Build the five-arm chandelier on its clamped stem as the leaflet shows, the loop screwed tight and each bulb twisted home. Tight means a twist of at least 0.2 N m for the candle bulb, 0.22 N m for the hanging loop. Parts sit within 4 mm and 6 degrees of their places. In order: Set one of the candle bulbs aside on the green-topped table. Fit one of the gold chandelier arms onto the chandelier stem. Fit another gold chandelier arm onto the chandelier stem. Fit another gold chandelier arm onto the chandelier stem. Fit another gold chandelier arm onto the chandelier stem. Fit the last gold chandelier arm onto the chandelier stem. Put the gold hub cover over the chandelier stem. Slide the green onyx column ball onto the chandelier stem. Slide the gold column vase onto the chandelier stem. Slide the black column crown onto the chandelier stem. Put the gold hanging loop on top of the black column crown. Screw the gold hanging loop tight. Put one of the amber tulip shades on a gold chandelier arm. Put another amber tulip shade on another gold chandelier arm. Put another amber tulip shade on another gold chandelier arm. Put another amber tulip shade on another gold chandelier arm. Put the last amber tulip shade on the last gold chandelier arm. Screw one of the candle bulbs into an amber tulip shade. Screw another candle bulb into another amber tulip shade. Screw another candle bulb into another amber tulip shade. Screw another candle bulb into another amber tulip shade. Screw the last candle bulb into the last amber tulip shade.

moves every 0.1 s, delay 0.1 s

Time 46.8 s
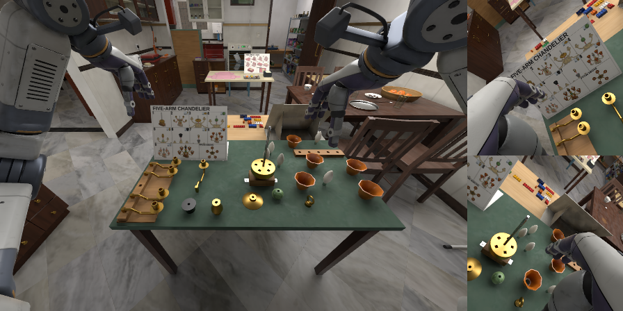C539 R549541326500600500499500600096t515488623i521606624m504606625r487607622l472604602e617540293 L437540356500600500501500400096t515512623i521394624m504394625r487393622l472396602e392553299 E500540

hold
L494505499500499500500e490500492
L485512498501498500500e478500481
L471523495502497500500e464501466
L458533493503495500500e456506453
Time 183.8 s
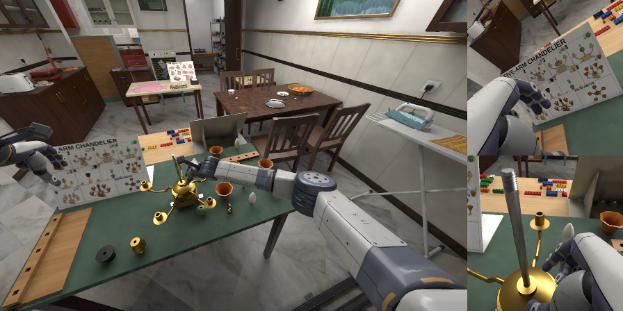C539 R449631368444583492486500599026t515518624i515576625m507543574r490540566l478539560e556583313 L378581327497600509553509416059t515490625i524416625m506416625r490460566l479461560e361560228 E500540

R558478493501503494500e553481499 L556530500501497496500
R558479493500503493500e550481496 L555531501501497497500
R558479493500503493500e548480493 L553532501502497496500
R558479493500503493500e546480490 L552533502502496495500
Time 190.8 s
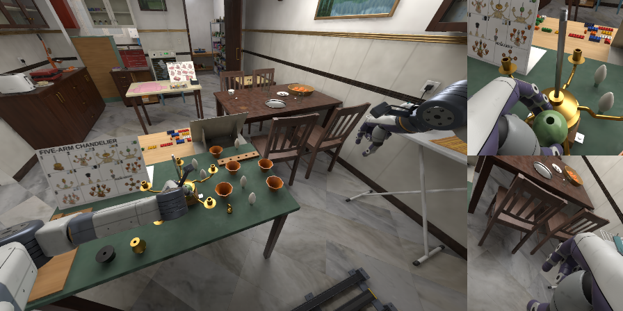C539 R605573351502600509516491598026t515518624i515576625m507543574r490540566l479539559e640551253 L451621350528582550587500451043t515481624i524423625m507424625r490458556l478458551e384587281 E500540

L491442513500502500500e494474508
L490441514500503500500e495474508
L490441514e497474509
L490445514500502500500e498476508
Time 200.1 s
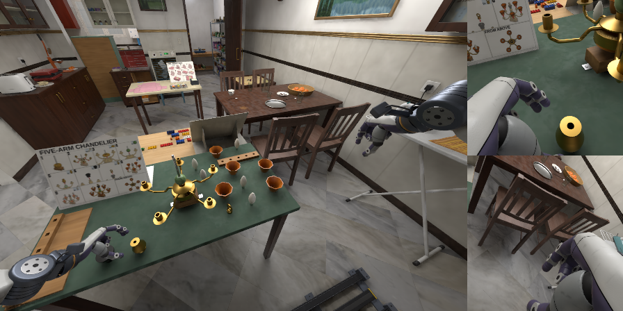C539 R605573351502600509516491598026t515518624i515576625m507543574r490540566l479539559e640551253 L401653307547587517535500406066t515493624i524413625m507413625r490459565l478461559e360551227 E500540

L512523505
L511521504
L510518503
L508514503
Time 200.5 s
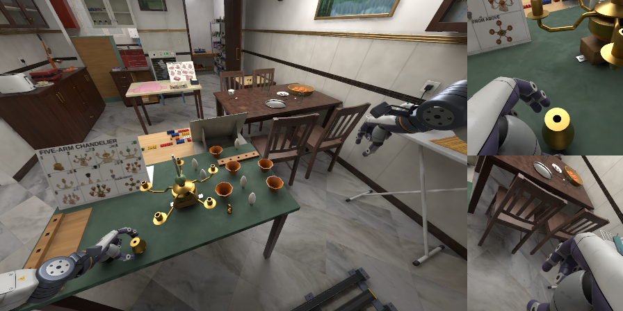C539 R605574351502600509516491598026t515518624i515576625m507543574r490540566l479539559e640551253 L405661308547587517535500406066t514493624i524413625m507413625r490459565l478461559e360556233 E500540

L505510502
L503506501
hold
hold
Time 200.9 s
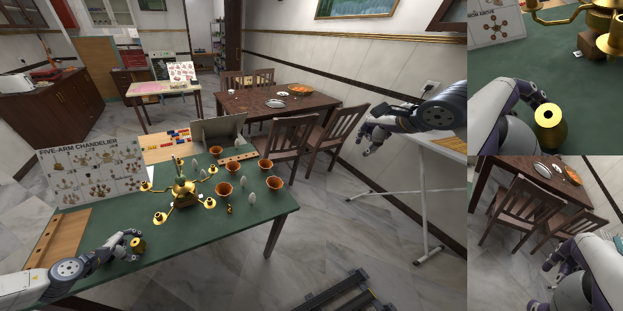C539 R605573351502600509516491598026t515518624i515576625m507543574r490540566l479539559e640551253 L407664309547587517535500406066t515493624i524413625m507413625r490459565l478461559e360560237 E500540

Lt500499500i500501500m500501500
Lt500488500i500512500m500512500
hold
Lt500489500i500512500m500512500
Lt500497500i500505500m500505500
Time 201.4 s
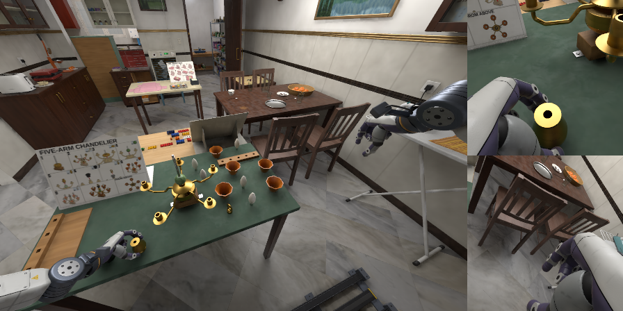C539 R605573351502600509516491598026t515518624i515576625m507543574r490540566l479539559e640551253 L407664309547587517535500406045t515483625i524423626m507423625r490459565l478461559e360560237 E500540

Lt501501500i500501500m499500500
Lt501494499i499502499m500501499l501500499
Lt501488498i499505499m500504499r500500497l501500497
Lt501486498i499507499m500506499
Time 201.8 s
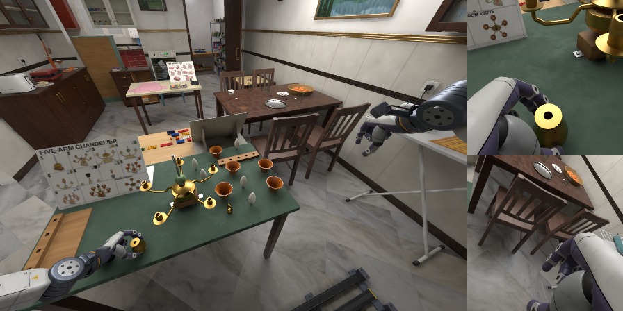C539 R605573351502600509516491598026t515518624i515576625m507543574r490540566l479539559e640551253 L407664309547587517535500406043t515483624i524425625m506425625r490459565l479461559e360560237 E500540

Lr500500497l501500497
Lt501486498i499509499m500508498r500500497l501499498
L500498500l501499498
L500496500t501485497r500500497l500500498
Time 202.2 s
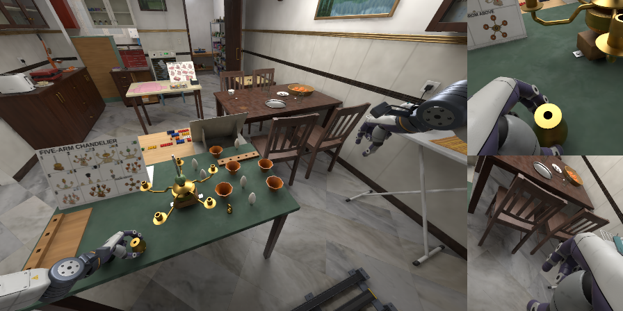C539 R605573351502600509516491598026t515518624i515576625m507543574r490540566l479539559e640551253 L407664309547587517535500406041t515482624i523425626m506426625r490459561l479460555e360560237 E500540

L500490500
L500482500r500499497l500500498
L499480500
L500483500
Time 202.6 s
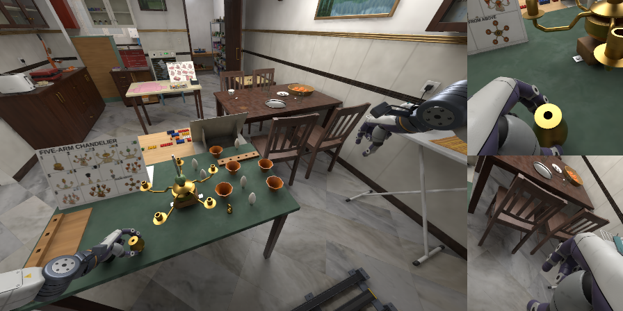C539 R605573351502600509516491598026t515518624i515576625m507543574r490540566l479539559e640551253 L407658309546587517535500406041t514482624i523426626m506426625r490459558l479460553e360556233 E500540

L500490500r500499498l500499499
L500495501
hold
Lr499499499l500499499
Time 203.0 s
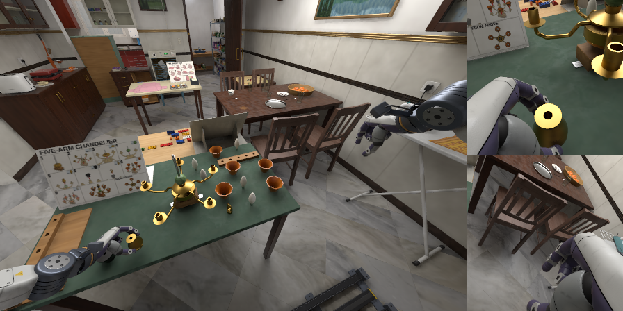C539 R605573351502600509516491598026t515518624i515576625m507543574r490540566l479539559e640551253 L407655309547587517535500406041t514482624i523426626m506426625r490458556l478459551e360555231 E500540

hold
L502493503500499500500
L506482509500497500500
L511466518501495500500
L515453526501494500500
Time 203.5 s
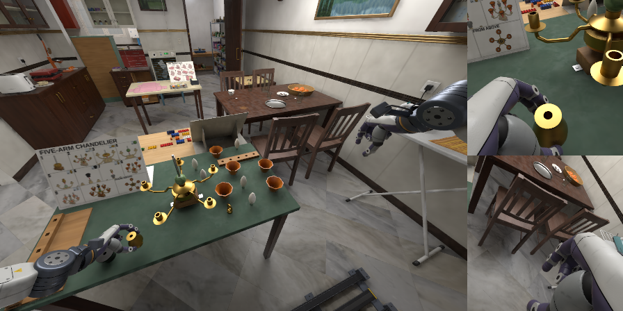C539 R605573351502600509516491598026t515518624i515576625m507543574r490540566l479539559e640551253 L408652311546587518537500407041t514482624i523426626m506426625r490457556l478458551e360554231 E500540

L517445529500494500500
L518444529500493499500
L519443530500493499500
L518445529500493500500
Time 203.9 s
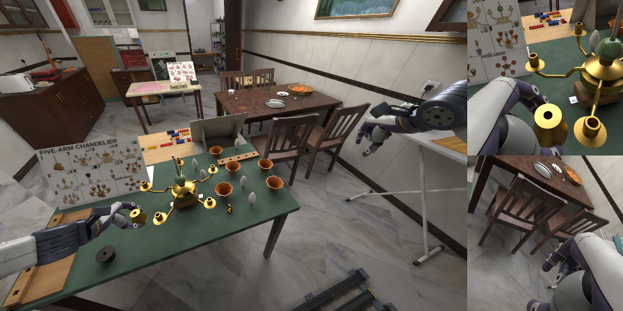C539 R605574351502600509516491598026t515518624i515576625m507543574r490540566l479539559e640551253 L415628324544586524547501412041t514482624i523426626m506426625r490457556l478458551e360552231 E500540

L518444530500493500500
L518444530500493500500
L519444530500493499500
L518445530500493499500e507510545
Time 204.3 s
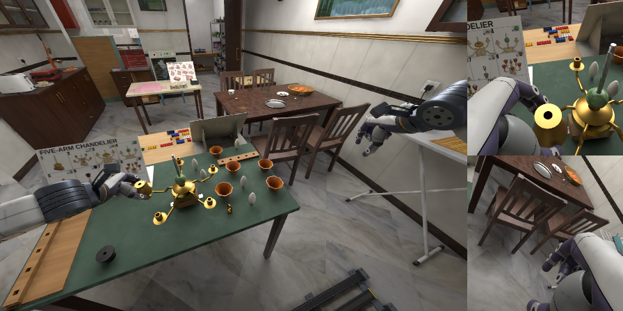C539 R605573351502600509516491598026t515518624i515576625m507543574r490540566l479539559e640551253 L422607336542587528554501416041t514482624i523426626m506426625r490457556l478458551e360556239 E500540

L518447530500493500500e511506550
L519449531500493501500
L522466535500493500500
L524489541500493500500
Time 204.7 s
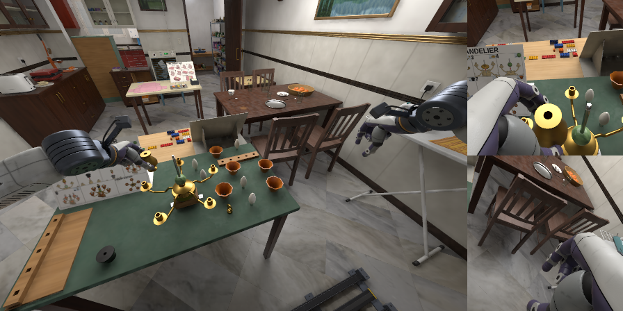C539 R605574351502600509516491598026t515518624i515576625m507543574r490540566l479539559e640551253 L430583350538587532564500423041t514482624i523426626m506426625r490457556l478458551e367561266 E500540

L523506540500494500500
L519513532500495500500
L511511520e514504520
L504506507501499500500
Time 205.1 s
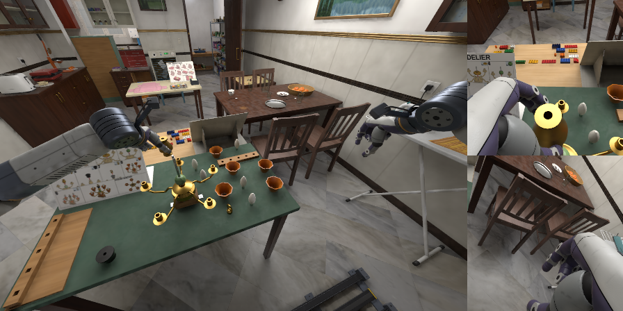C540 R605574351502600509516491598026t515518624i515576625m507543574r490540566l479539559e640551252 L439585365536587534570499428041t514482624i523426626m506426625r490457556l478458551e376565281 E500540

hold
hold
hold
L500503501
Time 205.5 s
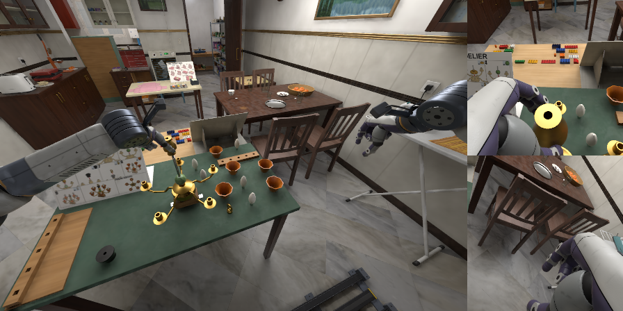C539 R605573351502600509516491598026t515518624i515576625m507543574r490540566l479539559e640551253 L440585366536587535570500428041t514482624i523426626m506426625r490457556l478458551e376565281 E500540

L499506502
L499507501
L499507500
L500506499
